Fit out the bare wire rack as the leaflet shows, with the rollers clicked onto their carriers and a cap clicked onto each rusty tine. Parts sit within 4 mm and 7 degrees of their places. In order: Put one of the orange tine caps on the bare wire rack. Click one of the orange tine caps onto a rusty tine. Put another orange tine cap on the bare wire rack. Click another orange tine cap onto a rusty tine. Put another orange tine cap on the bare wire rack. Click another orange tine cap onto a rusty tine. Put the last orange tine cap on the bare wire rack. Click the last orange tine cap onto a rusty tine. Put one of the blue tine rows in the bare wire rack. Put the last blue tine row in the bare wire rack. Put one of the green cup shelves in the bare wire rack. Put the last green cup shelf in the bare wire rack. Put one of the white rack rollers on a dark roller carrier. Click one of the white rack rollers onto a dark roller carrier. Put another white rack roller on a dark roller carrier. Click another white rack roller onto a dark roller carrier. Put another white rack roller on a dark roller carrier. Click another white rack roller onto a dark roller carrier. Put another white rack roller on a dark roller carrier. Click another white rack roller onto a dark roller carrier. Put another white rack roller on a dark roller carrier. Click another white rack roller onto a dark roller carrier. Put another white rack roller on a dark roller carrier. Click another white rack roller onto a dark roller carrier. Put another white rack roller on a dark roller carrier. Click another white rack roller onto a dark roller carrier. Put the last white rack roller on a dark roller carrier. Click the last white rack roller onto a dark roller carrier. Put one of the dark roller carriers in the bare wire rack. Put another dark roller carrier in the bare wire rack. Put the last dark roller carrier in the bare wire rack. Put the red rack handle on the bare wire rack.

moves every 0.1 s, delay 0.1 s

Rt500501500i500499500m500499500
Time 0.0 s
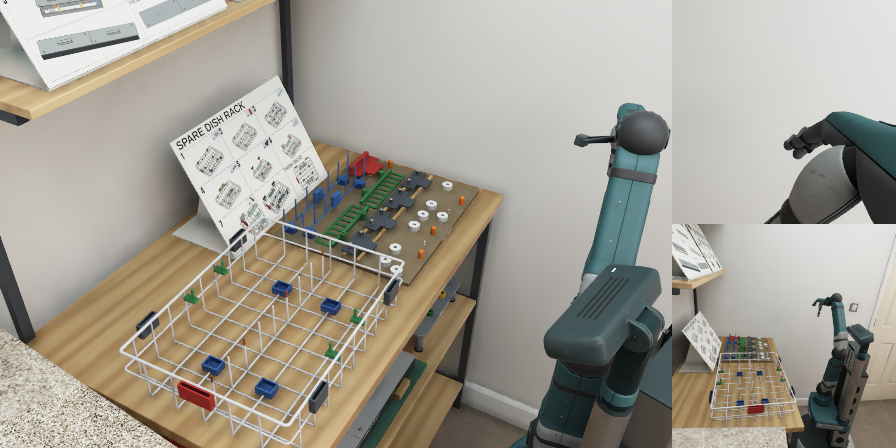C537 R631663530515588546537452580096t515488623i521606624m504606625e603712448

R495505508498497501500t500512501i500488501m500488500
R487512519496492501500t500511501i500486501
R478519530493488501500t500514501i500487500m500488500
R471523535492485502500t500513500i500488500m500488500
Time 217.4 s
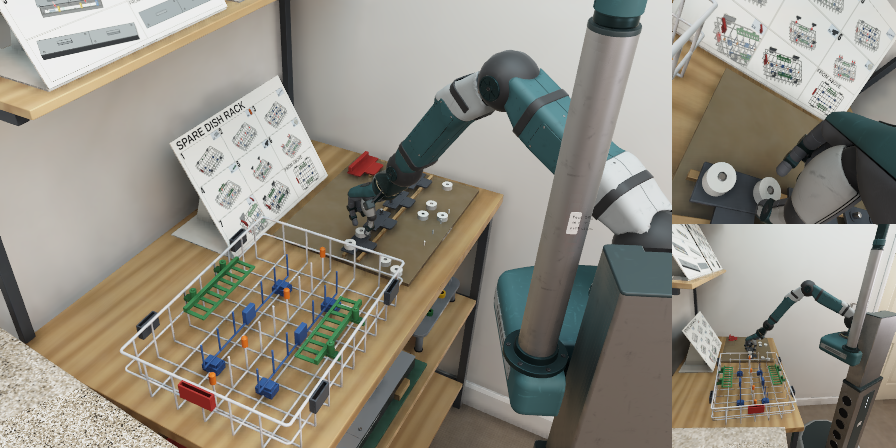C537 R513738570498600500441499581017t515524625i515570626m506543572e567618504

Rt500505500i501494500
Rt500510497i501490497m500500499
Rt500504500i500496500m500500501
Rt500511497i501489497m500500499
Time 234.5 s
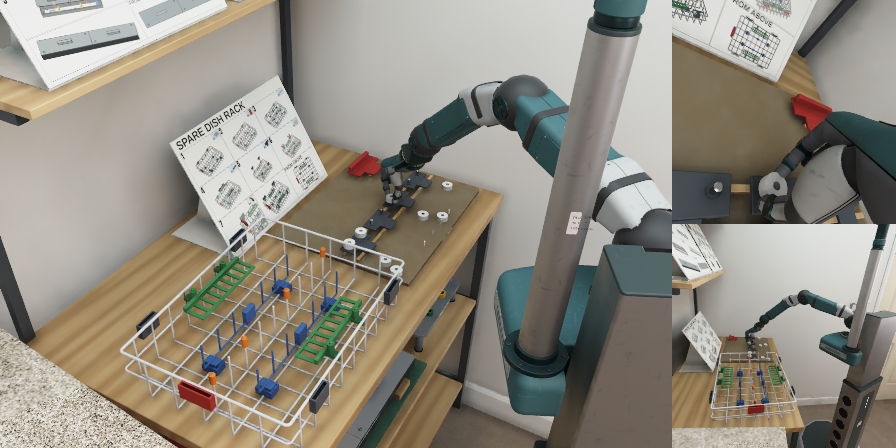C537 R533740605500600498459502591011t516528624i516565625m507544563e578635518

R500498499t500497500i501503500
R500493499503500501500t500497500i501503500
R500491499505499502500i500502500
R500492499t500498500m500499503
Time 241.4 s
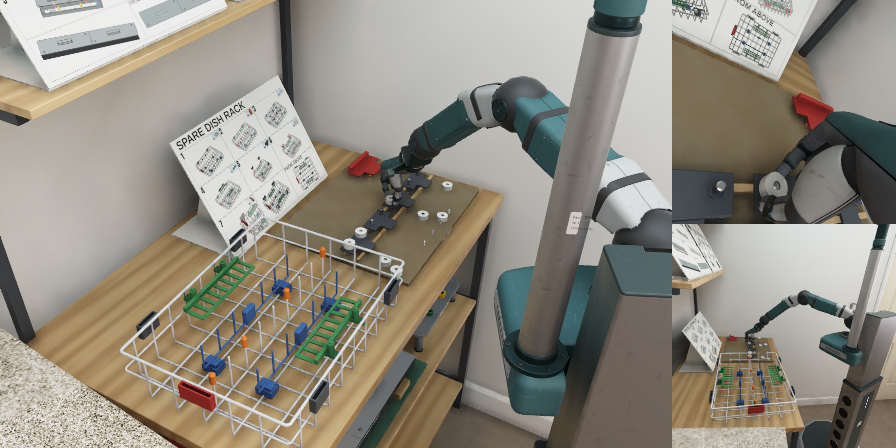C537 R533741605500600499459501591012t515528625i515567626m506544574e578635518

Rt501507498i501493498m500500497
Rt501510497i502490497
Rm500500497
Rt500510498i501491498m500500497
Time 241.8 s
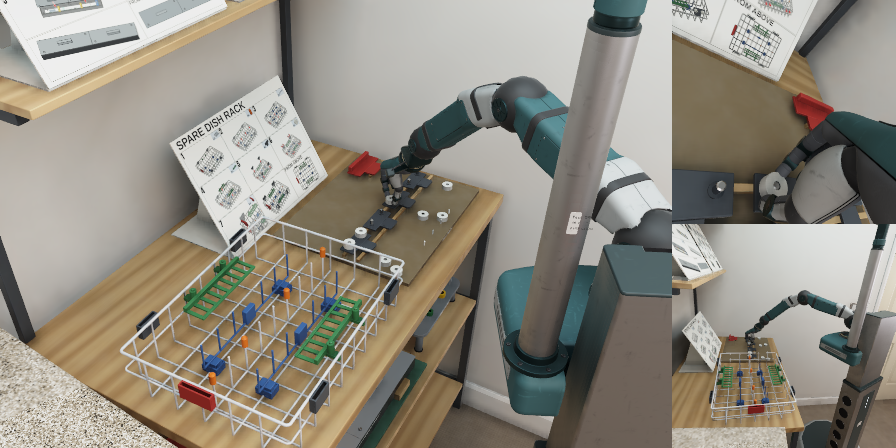C537 R533741605500600498459501591010t515529624i515565625m506544572e578635518

Rm500500497
Rm500500497
Rt501509498m500500497
R500499500
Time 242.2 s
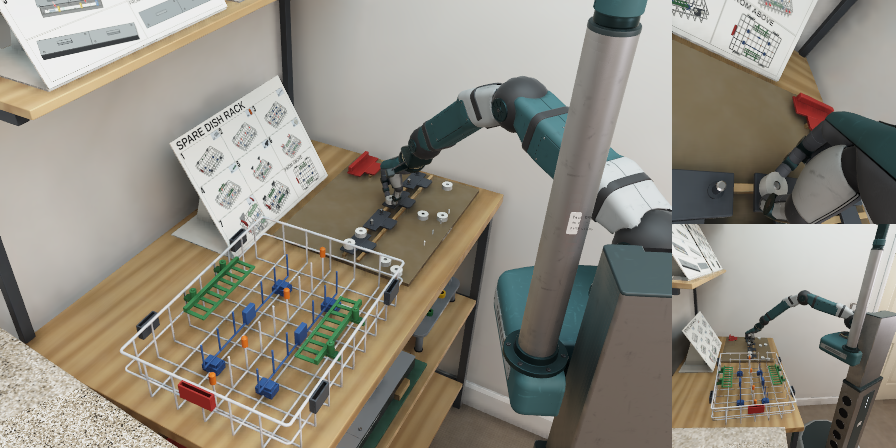C537 R533741605500600498459501591010t515530624i515566625m506544568e578635518

R500497500m500500497
R500494500
R500493500
R501495500m500501498
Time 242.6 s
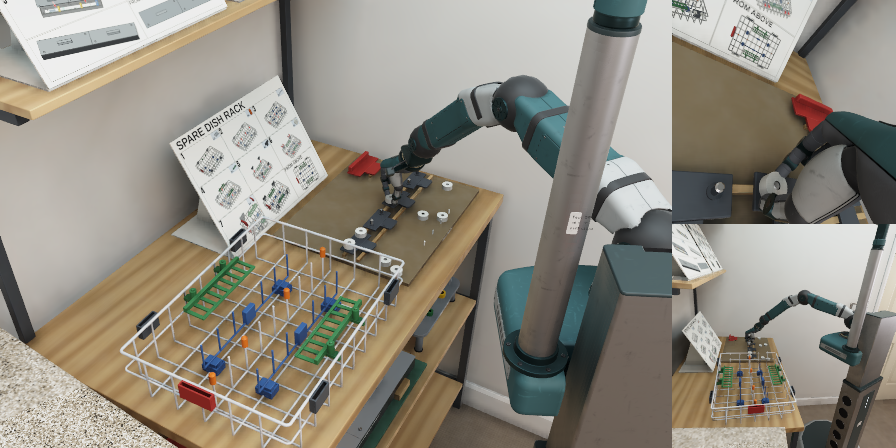C537 R533740605500600499459501591010t515530624i515566625m507544565e578634517

hold
R500499500
hold
hold
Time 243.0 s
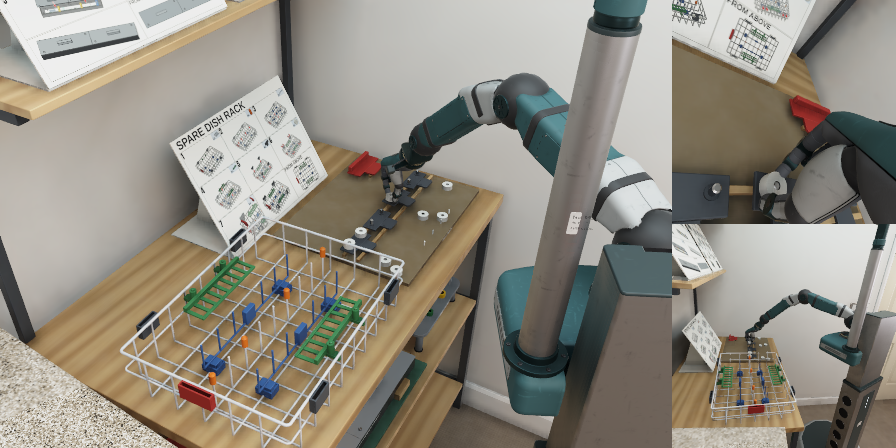C537 R533739605500600498459501591010t516530624i515566625m507545563e578634517

hold
R501504500
R501507500
R500506500
hold
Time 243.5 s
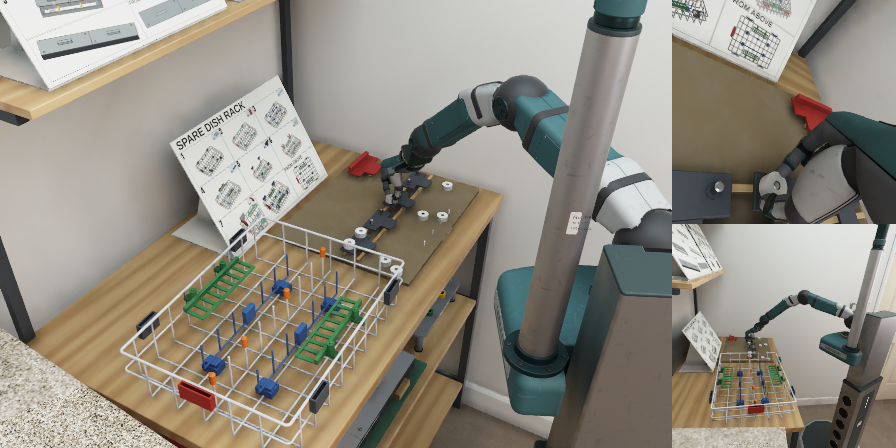C537 R533741605500600498459501591010t516530624i515566625m507545563e578635517

hold
hold
Rt500505499i501495499
Rt501500500i500499500
Rt500498500i500502500
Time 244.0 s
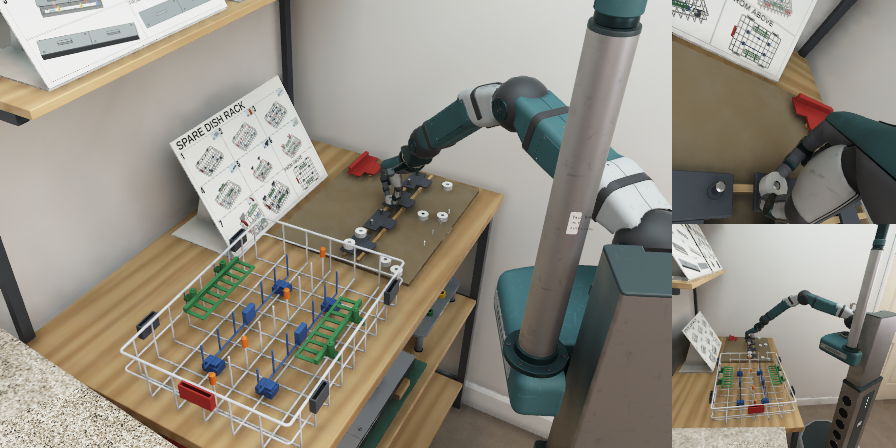C537 R533741605500600498459501591010t516530624i515566625m507545563e578635518

Rt500496500i500504500
Rt499493500i500506500m500499503
Rm500500506
Ri500502500m500500506
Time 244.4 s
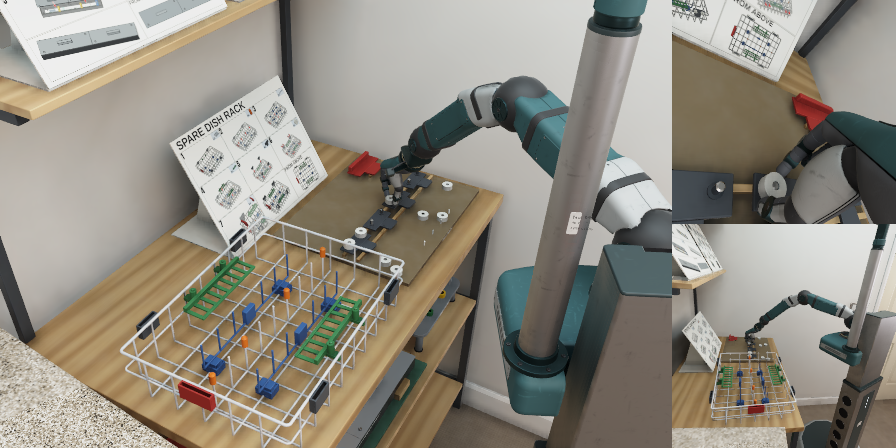C537 R533741605500600499459501591017t515525624i515570625m507544564e578635518

Rt500499500m500500506
Rm500499505
Rm500499504
Rm500500502
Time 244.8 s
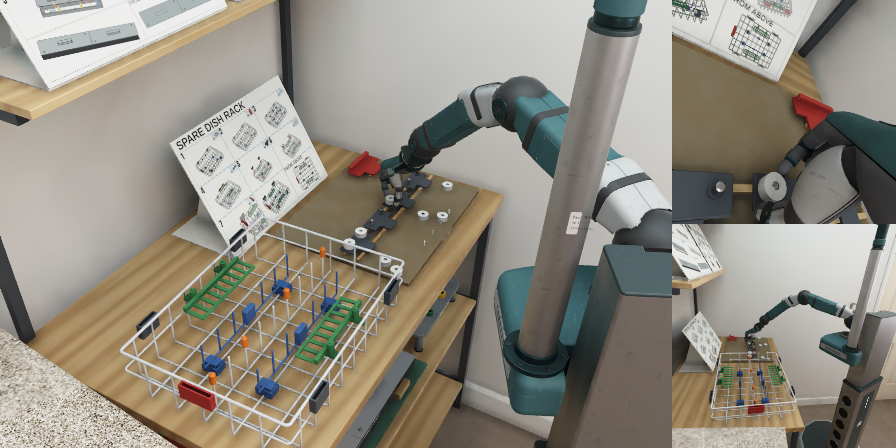C537 R533741605500600498459501591021t515522624i515572625m507544571e578635518

Rm500500501
hold
R502495499
R504485498m500500501
R513482494500501500500
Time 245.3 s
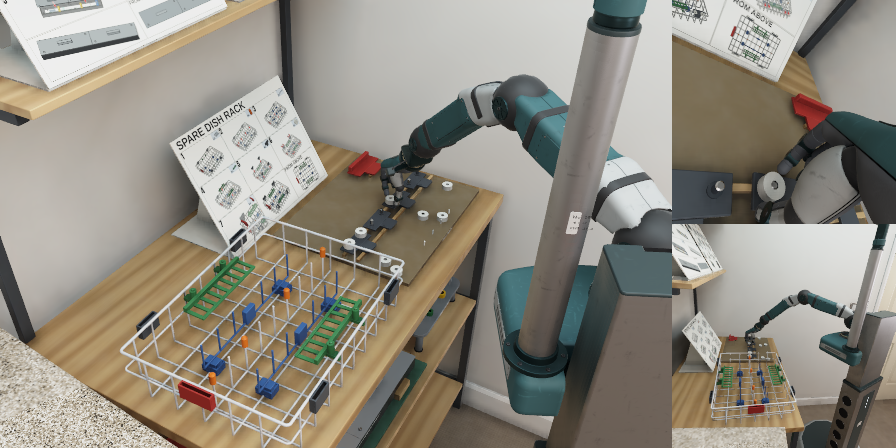C537 R533741605500600498459501591021t515522624i515572625m507543574e578634517

R526489487500503500500
R535499482501504500500
R536504481501504500500
R533505483
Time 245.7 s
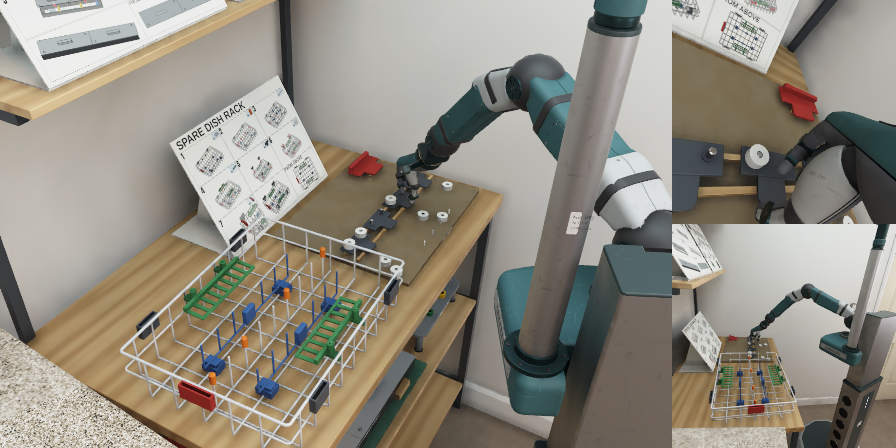C537 R544736600499600500463500593021t515522624i515572625m507543574e582624516

R527504485500503499500
R519502489
R510501494
R503500499
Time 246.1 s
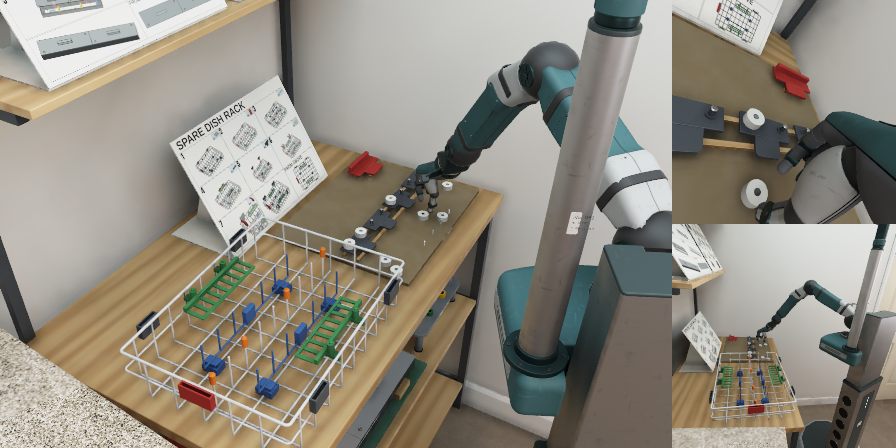C537 R553738594500600500466500594021t515522624i515572625m507543574e586619514

hold
hold
R497507500
R494514499500499500500
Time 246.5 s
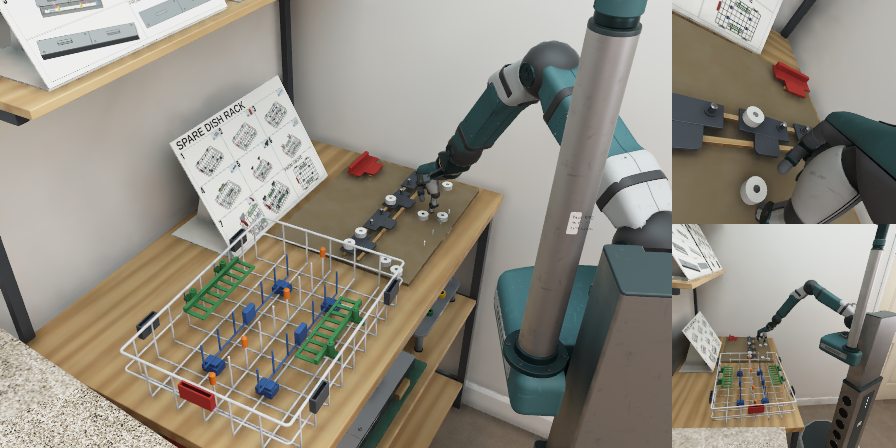C537 R554738594500600500466500594021t515522624i515572625m507543574e587618514

R494519499
R497518499
R500511499
R500504500
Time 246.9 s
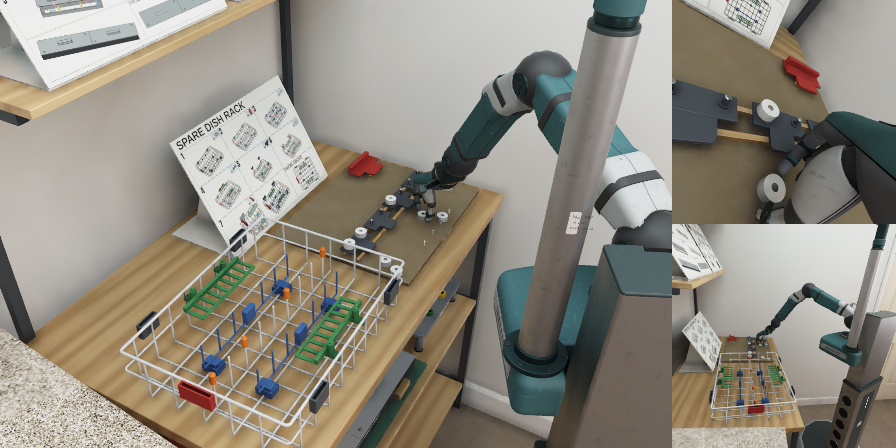C537 R552745594500600500465500594021t515522624i515572625m507543574e585623516

hold
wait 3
Rt500505500i500495500
hold
R500500499t500505500i500495500
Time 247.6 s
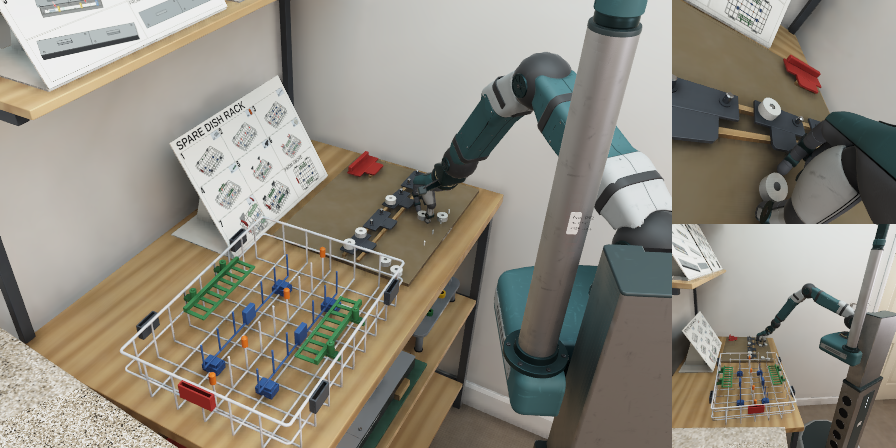C537 R552745594500600500465500594017t515524624i515570625m507543574e585624517

Rt500505500i500495500
Rt500505500i500495500
Rt500502500i500497500
Rt500504499i501495499m500500499
